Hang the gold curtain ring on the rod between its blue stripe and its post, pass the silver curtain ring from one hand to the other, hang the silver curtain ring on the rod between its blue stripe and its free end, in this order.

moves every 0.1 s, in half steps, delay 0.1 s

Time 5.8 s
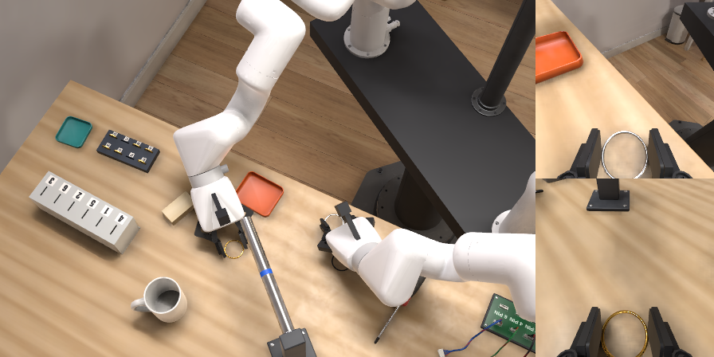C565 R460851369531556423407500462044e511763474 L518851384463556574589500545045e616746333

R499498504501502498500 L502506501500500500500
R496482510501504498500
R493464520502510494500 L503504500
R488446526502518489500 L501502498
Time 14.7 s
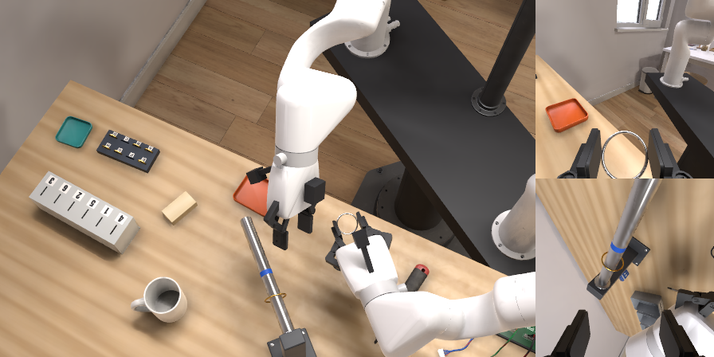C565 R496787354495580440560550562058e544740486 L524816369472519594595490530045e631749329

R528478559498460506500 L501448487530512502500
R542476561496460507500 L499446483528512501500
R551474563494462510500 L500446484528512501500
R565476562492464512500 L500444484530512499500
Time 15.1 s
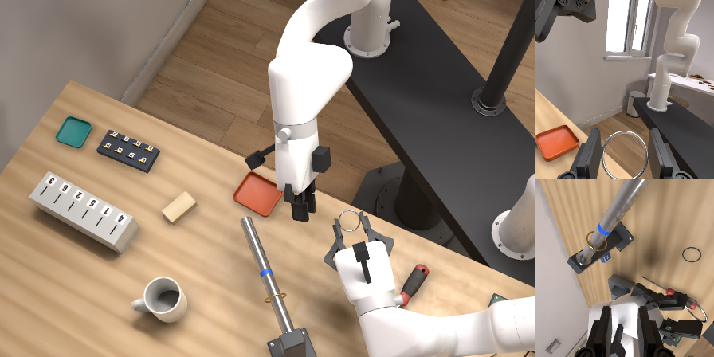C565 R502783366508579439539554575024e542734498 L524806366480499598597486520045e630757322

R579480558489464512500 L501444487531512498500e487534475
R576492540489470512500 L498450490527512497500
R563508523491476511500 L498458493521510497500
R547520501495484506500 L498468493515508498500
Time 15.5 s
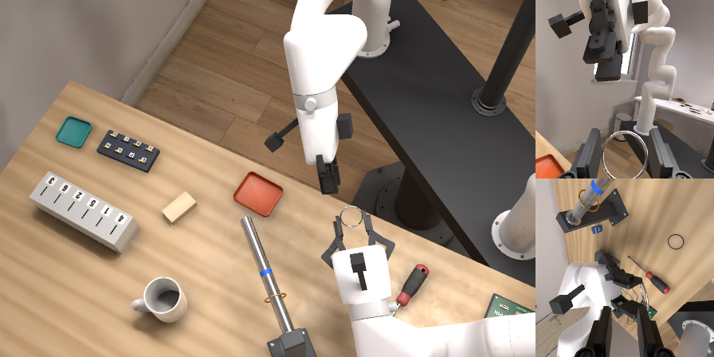C565 R515779376516576436517561577024e543730513 L524796364487481597598482510045e628763317

R526522491 L498476496511506496500
R506516490
L498496499503500500500
hold
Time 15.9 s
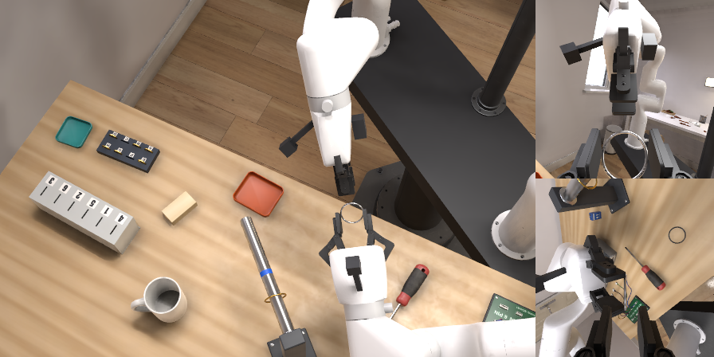C565 R521783376518575436510563577024e544730514 L523791363491474596598480504045e626766316

L500500500
hold
R500504494
R502514489
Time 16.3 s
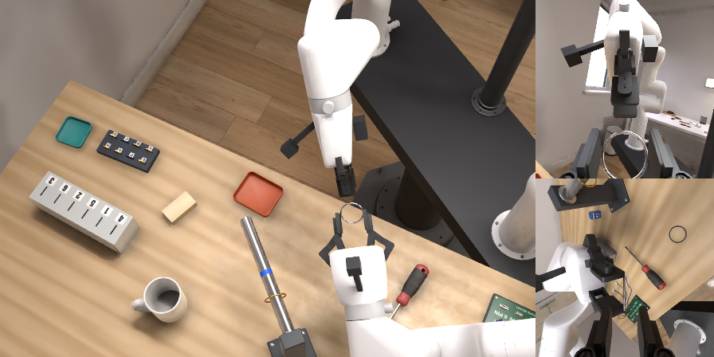C565 R521783376518575436510563577024e544730514 L523791363490474596598480504045e626766315

R506522481
R507526480
R506520481
R502516486
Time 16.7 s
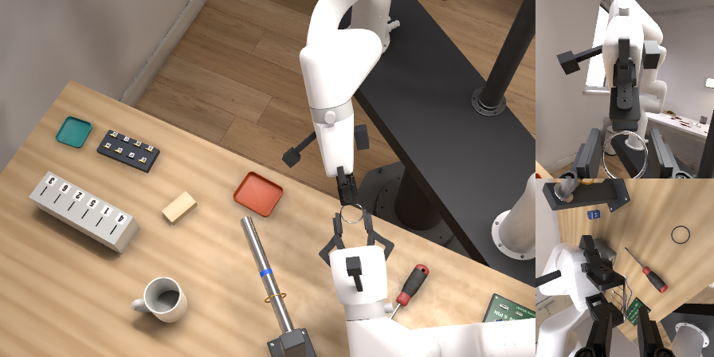C565 R522787372518575436510563577024e544731510 L523791363490474596598480504045e626766316

R501508490
R501504496
hold
hold
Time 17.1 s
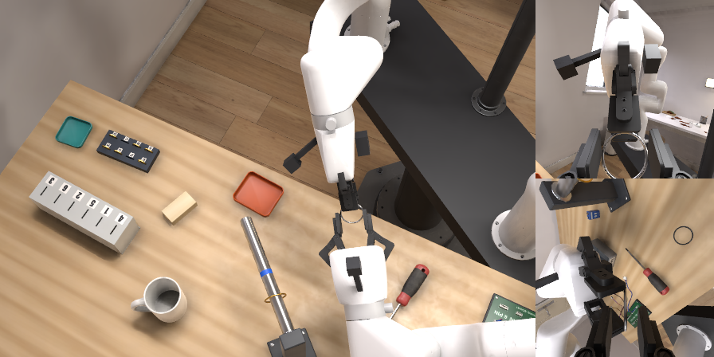C565 R522788371518575436510563577024e544731508 L523791363490474596598480504045e626766316

R500500500500500500475
hold
hold
hold
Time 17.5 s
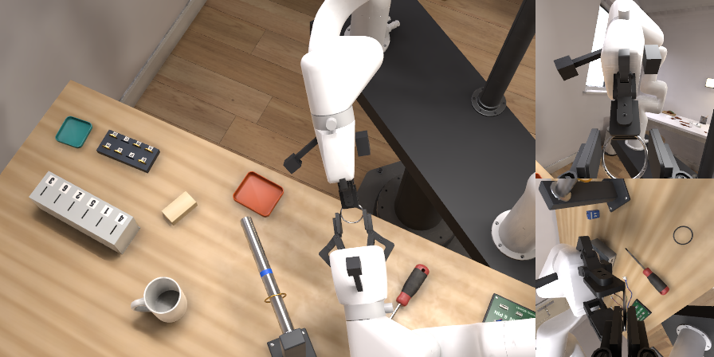C565 R523788371518575436510563577002e544731508 L523791363490474596598480504045e626766316

hold
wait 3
L500500500500500500527
hold
hold
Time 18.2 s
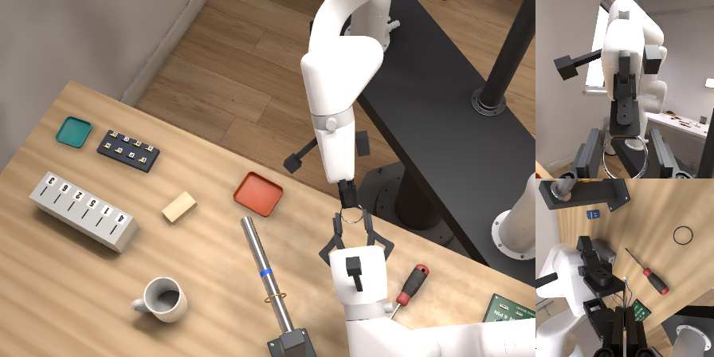C565 R522788371518575436510563577002e544731508 L523791363490474596598480504048e626766316

hold
hold
hold
R496496505503498503500 L501502498
R487492515506498505500 L501504496
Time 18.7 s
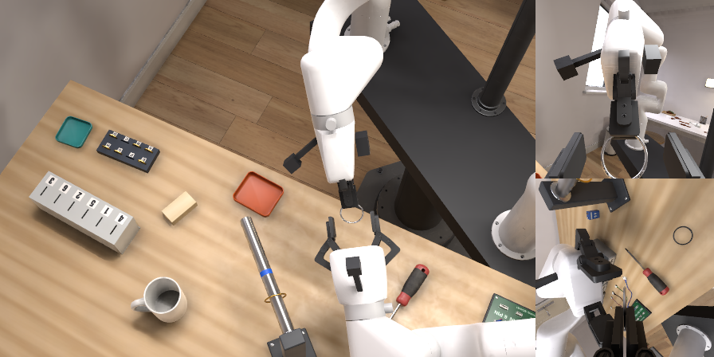C565 R522788371518575436510563577002e544731508 L523791363490474596598480504072e626766316

R473490525508494509500 L502506491
R462500528514492515500 L502508489
R455510527520488520500 L503510487
R448518526523486523500 L504514483
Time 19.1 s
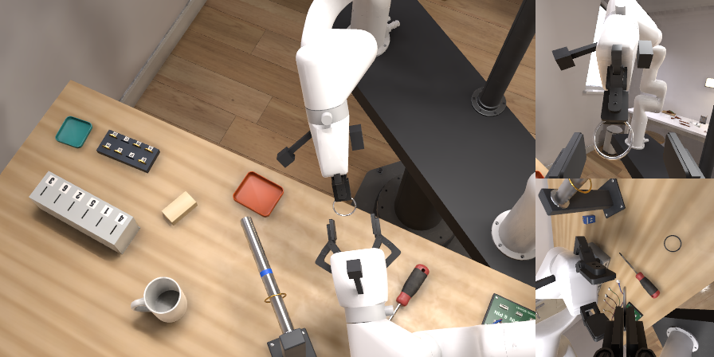C565 R518788374516579441504560580002e544731509 L524792361490474596598480504072e627767315

R442522527526486525500 L503516481
R439528524529486525500 L504516480
R445526521527486526500 L504514480
R443528522527486526500 L504512480
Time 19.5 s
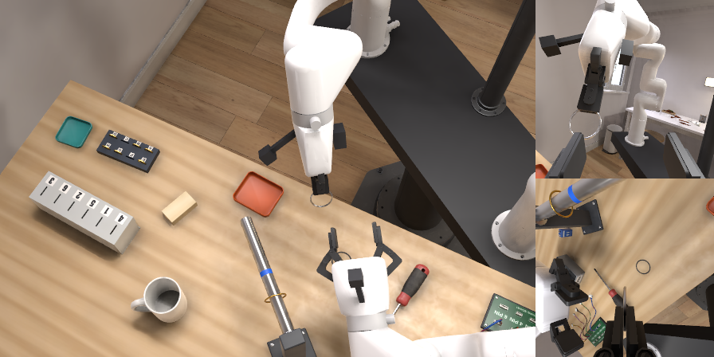C565 R508791379507589455488545588002e543732505 L524795358490474596598480504072e627769314

R439528521526486525500e503512463 L504514480500500500517e497506497
R438528520526486525500 L504512480
R437530517526486528500 L504514480
R434528514523488531500 L504512480
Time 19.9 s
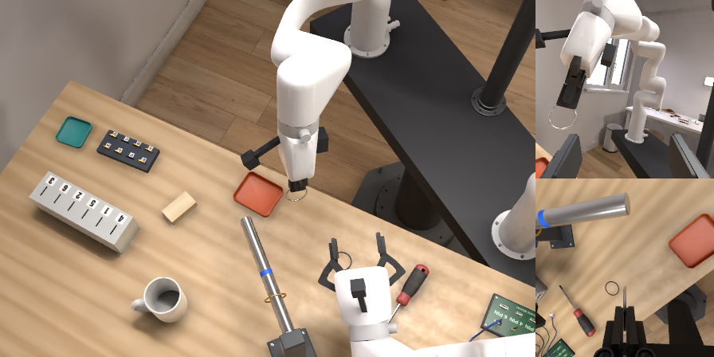C565 R496797384495596472473526593002e543734498 L525797354490474596598480504085e626770313

R421530508519492533500 L506512478
R411530502515496534500 L506510478
R413528488509500532500 L504510480
R427522471502502528500 L503508481
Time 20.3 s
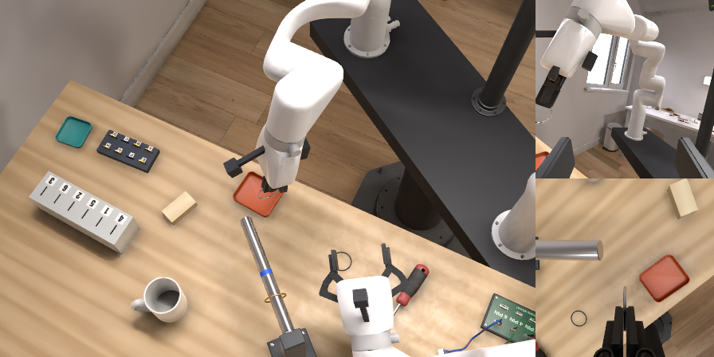C565 R481803386476596484464506593002e542737491 L526800350490474596598480504089e626773312

R453514459497504521500 L503506487
R480508459 L501504490
R497502470498502506500 L502504494
R502500486
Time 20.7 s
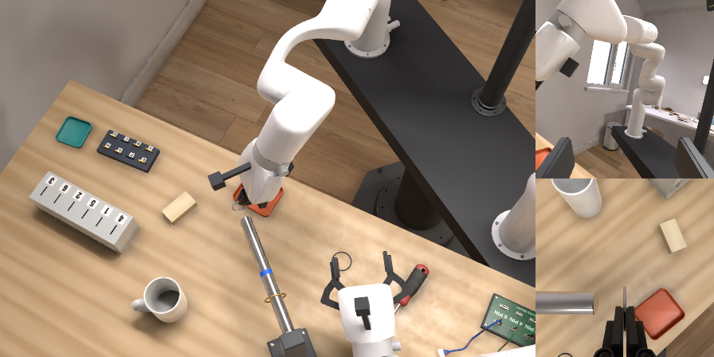C565 R471806379463592486465500594002e542742483 L527801347490474596598480504089e626774311

L500500500
hold
hold
R504500490
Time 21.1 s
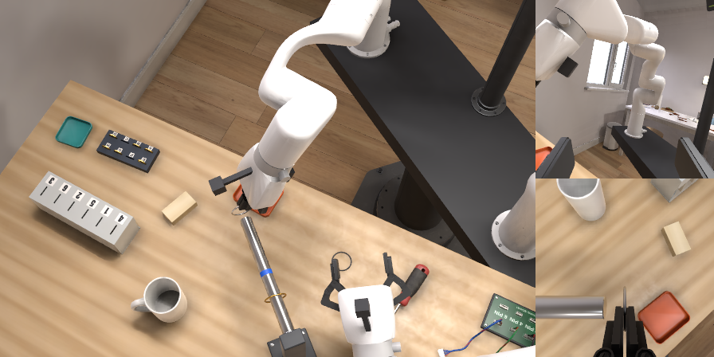C565 R471806378462591485465500594002e542743482 L527801347490474596598480504089e626775311

R506502484
R510504477
R510502474
R509498471
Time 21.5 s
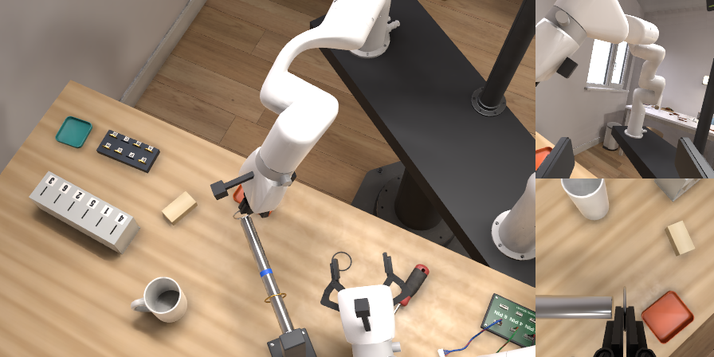C565 R472806375462591486465500594002e542744480 L527801347490474596598480504089e626775311

R512500468
R516500461
R519500450
R521502449
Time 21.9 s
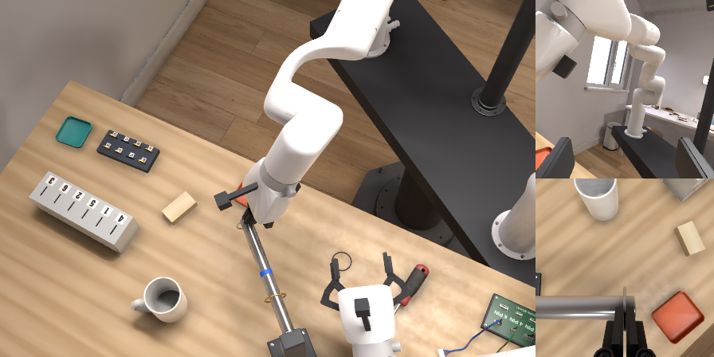C565 R474806369462591485465501594002e542748475 L527801347490474596598480504089e626775311

R518502449
R513504461
R511504472
R506502487
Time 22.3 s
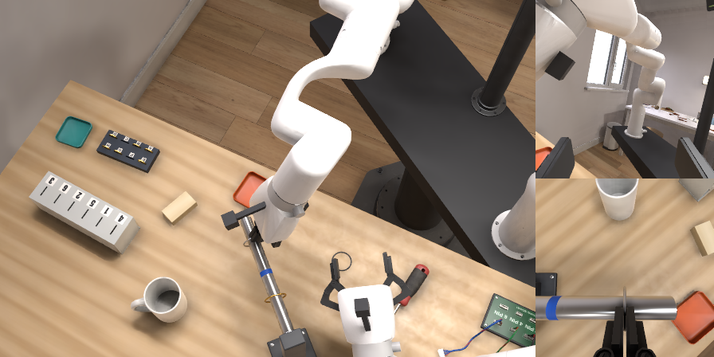C565 R478807360462591486465500594002e540755468 L527801347490474596598480504089e626775311

R502500494500500500524
hold
hold
hold
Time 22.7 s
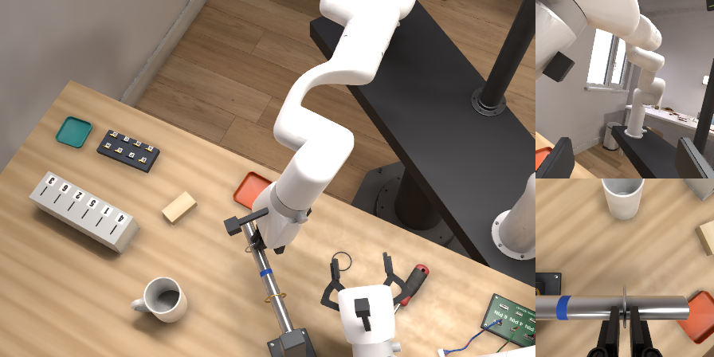C565 R479807358462591486465500594018e540757467 L527801347490474596598480504089e626775311

hold
hold
R504484501
R510468504
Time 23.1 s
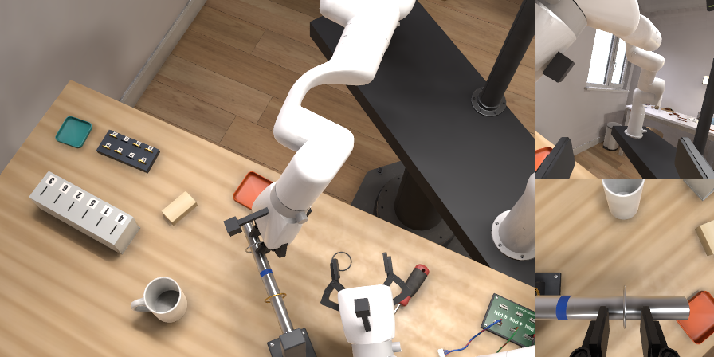C565 R479807358462591486465500594030e540757467 L527801347490474596598480504089e626775311

R518446507
R524434513
R524420518
R527410521500500500540
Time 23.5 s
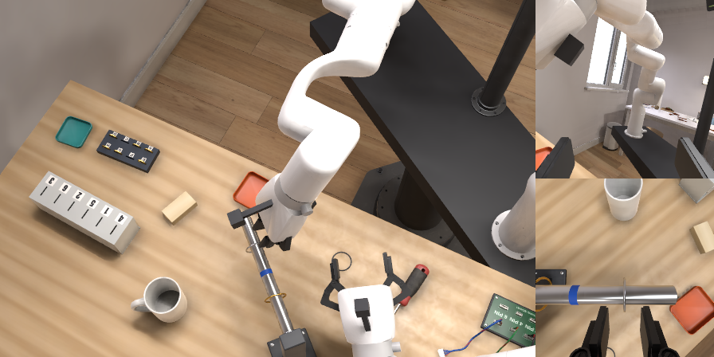C565 R481799359462591485465500594030e541755468 L527801347490474596598480504089e626775311

R521416521500500500540
R517432520502500501540
R508450515502500501540
R505464512500500500528
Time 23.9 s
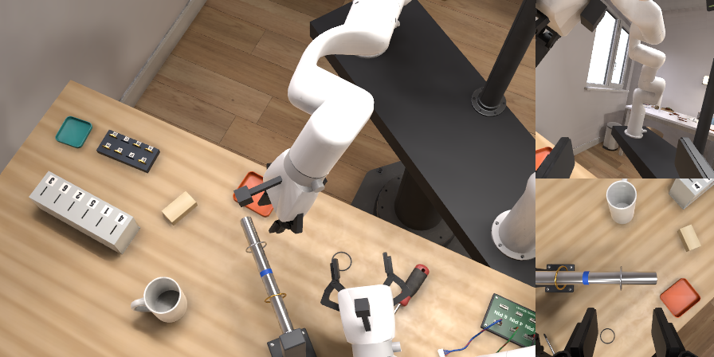C565 R486783363461591485465500594061e541752471 L527801347490474596598480504089e626775311

R502480507
hold
hold
hold
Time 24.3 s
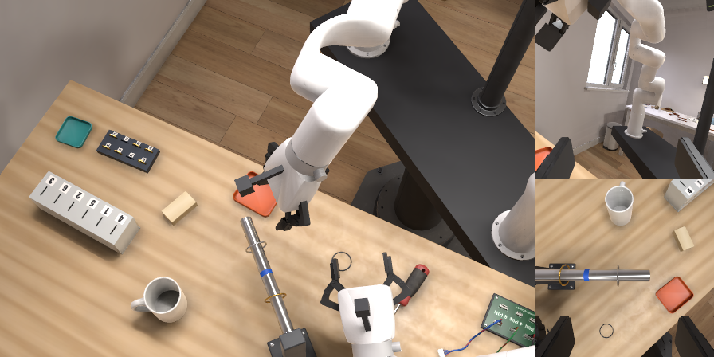C565 R486778365461591485465501594089e541751472 L527801347490474596598480504089e626775311

hold
hold
hold
hold
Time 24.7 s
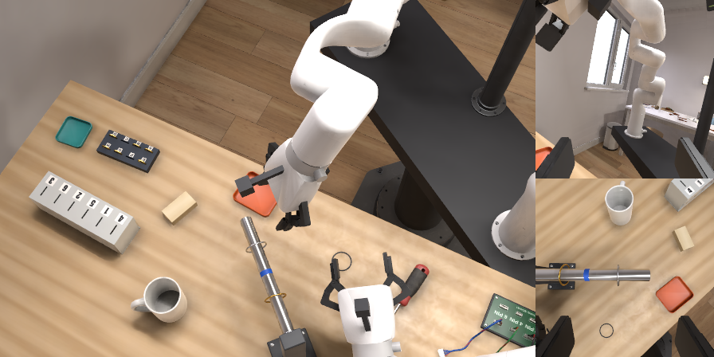C565 R486778365461591485465501594089e541751472 L527801347490474596598480504089e626775311

hold
hold
hold
